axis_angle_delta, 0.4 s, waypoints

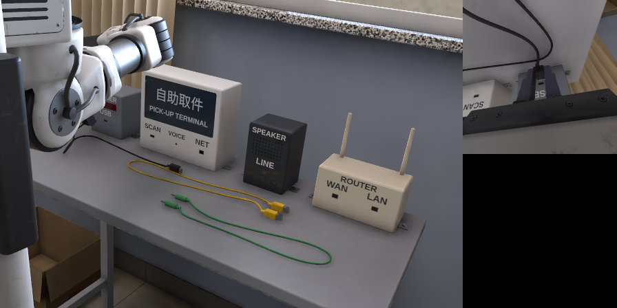R 694 515 62, 43 7 -90, -14 99 1, 17. Camera -66 -549 531, 74 55 -39, 62 -78 10

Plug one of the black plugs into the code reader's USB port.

position: 0.6 0.5 -0.6; rotation: 0.73 0.39 0.56 0.4; gripper: 0.9
